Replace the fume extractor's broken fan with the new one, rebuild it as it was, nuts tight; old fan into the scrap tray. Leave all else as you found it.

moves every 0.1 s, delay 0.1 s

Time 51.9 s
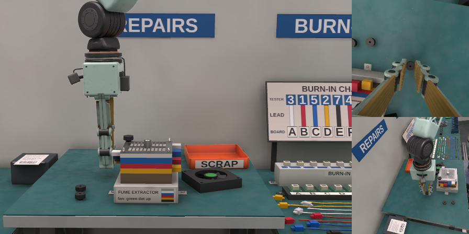C509 R457573516501600499499501600021e526402473

R500511500
hold
R500501500
hold
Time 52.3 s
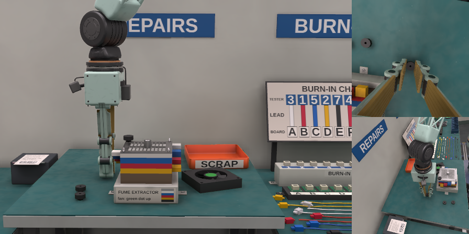C509 R457577516500600500500500600021e525405474

hold
R500500500500500500510
hold
hold
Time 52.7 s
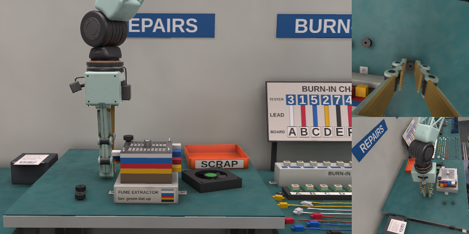C509 R458577516500600500500500600025e525405474

hold
hold
hold
R500489500500502500500
R500476500500503500500
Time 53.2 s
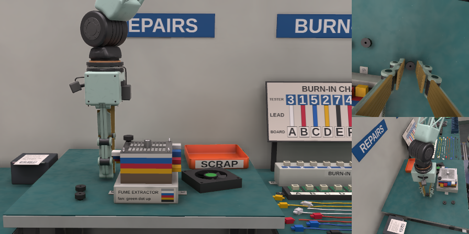C509 R458576516500600500500500600032e525405474

R500460500500506500500
R500453500500509500500
R501449499500510500500
R504450495500510499500
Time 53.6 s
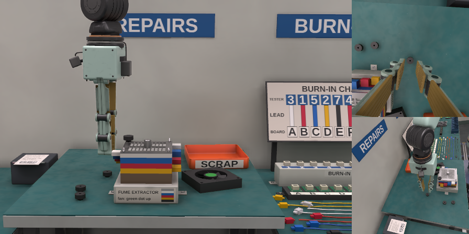C509 R458559516499600500510500599032e530395471

R512459485499511499500
R521470474499511499500
R528484465499511499500
R530496463499510499500
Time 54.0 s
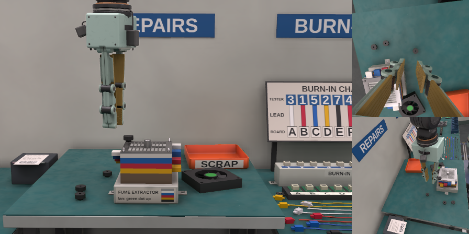C509 R464543508499600501526500597032e538380464

R524509471499508499500
R515517482499506498500
R506519492499504498500
R502514498
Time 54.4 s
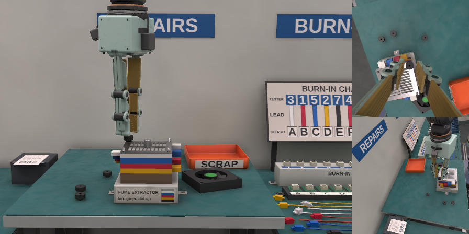C509 R473547497499600501537499593032e542373458

R501506500
hold
hold
hold
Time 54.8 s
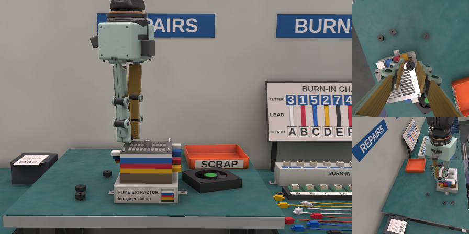C509 R473549497500600500538500593032e540375459

R499500500500500500483
hold
R500500500
hold
hold
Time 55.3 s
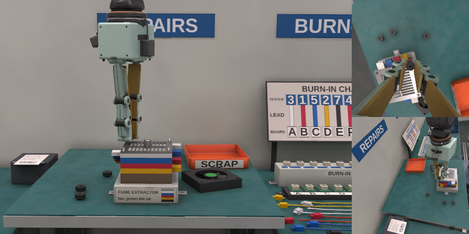C509 R473549497500600500538500593021e540375459

hold
R500500500499497500493
R500500500499484500504
R500500500500470500500
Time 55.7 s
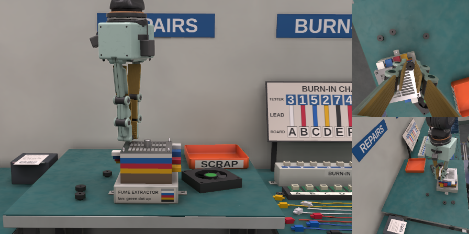C509 R473549497500600500536500593020e540375459

R500500500500464500500
R500500500500463500500
R500500500500463500500
R500500500500466500510
